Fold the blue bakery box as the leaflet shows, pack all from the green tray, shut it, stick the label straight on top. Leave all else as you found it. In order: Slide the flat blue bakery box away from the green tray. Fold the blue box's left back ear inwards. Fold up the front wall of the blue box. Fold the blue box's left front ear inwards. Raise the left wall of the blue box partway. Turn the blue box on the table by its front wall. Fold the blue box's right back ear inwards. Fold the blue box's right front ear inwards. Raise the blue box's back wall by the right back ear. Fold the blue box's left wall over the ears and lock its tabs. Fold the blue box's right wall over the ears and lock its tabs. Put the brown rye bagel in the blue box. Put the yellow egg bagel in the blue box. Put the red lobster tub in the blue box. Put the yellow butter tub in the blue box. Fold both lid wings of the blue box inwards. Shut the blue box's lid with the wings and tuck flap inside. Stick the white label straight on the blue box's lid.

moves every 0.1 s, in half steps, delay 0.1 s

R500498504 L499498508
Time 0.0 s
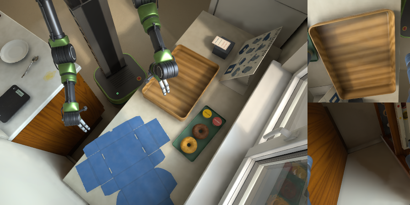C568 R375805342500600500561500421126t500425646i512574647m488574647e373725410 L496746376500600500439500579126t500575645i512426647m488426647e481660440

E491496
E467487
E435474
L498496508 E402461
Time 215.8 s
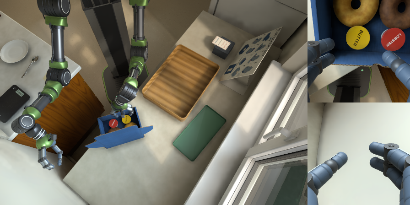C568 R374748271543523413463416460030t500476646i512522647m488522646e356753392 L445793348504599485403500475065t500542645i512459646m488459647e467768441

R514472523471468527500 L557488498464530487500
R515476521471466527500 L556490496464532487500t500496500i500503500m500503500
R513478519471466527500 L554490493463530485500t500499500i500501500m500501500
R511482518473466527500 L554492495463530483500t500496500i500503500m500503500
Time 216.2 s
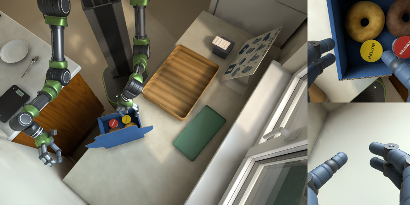C568 R377744275556517419483406469030t500476646i512522647m488522646e355753393 L454791347507593465400504492062t500540645i512461646m488461647e470772447

R511484518473468527500 L552492495463530483500t500499500i500501500m500501500
R511486518472468525500 L551492497463530483500t500500501
R512486516472468525500 L549494496463530483500t500501500
R512488516471466527500 L549492496464530481500
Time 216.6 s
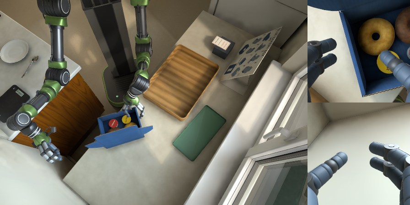C568 R379741277568514428502401483030t500476646i512522647m488522646e354753392 L462790345507583445401514507059t500539646i512462646m488462647e473776453

R514490517473466527500 L547494495464530481500t500499500
R514492517473468527500 L545492497465528479500t500499500i500501500m500501500
R513494519471468527500 L545494497465528479500
R513498519471468527500 L545492497465528479500t500496500i500503500m500504500
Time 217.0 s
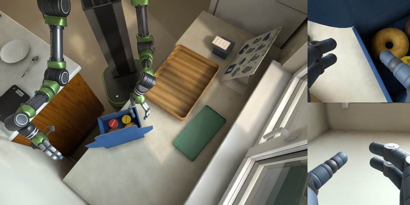C568 R381740280578515440519402501030t500476646i512522647m488522646e354751391 L469789343505569428406527519059t500538646i512462646m488462647e476778459

R513500519471466527500 L544494499465528477500t500499500i500502500m500502500
R514502517473466527500 L542494498465528477500t500496500i500503500m500503500
R514502517473468527500 L539494497465528477500t500499500i500501500m500501500
R514504517471468527500 L539494497466528475500t500500499
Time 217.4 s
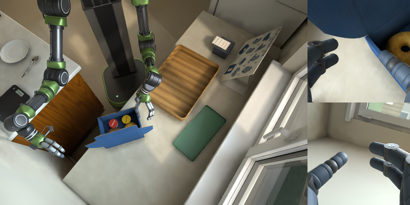C568 R383741283586519453531407521030t500476646i512522647m488522646e354750391 L476788342500553415414543527054t500536646i512465647m488465647e477780464

R514506517471468527500 L538494499468528476500t500501500i500501500
R514508517471466527500 L536494498466526475500
R514510517474466525500 L536492498466526475500t500499500
R514512517474468525500 L534494498466526473500t500496500i500503500m500503500
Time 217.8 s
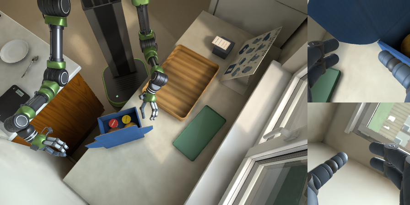C568 R385742285591526466539418542030t500476646i512522647m488522646e354749390 L482787341493537407426560530054t500536646i512465647m488465647e479781468

R514514517473468527500 L534494498467526471500t500499500i500501500m500501500
R514516517471468527500 L530494498469526472500t500496500i500503500m500503500
R514518517471466527500 L530492498469526472500t500499500i500501500m500501500
R516520517471466527500 L528492498469524472500t500501500
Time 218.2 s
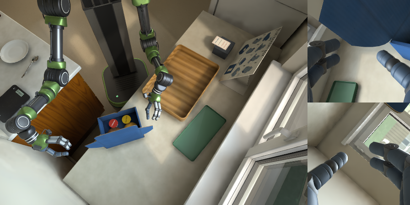C568 R387745288591535479541432561030t500476646i512522647m488522646e355749389 L487785340483521404441576527049t500533646i512467647m488467647e481782469

R516522517471468527500 L528494498467524471500t500501500m500501500
R516524517471468527500 L528494498467524469500
R514526517471468527500 L526494497467524469500t500499500i500501500
R515528519473466527500 L524492497470524468500m500501500
